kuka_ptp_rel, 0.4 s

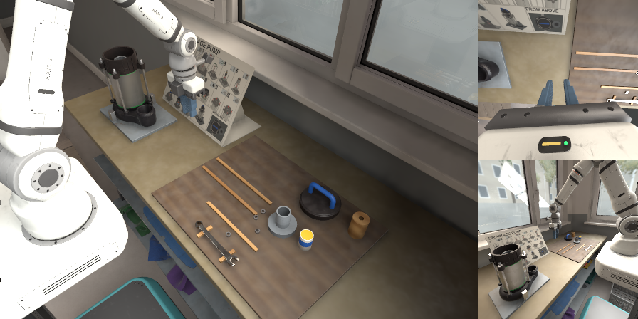R joints -13 24 116 0 39 7, 512 107 201, 1 1 -100, 11 -99 -1, 21. Torso joints 563. Base. Camera 45 -650 809, 49 55 -68, 74 -67 -1

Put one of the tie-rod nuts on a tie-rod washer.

PTP_REL {A1 12.67, A2 2.53, A3 4.55, A4 0.17, A5 -6.84, A6 -28.18}
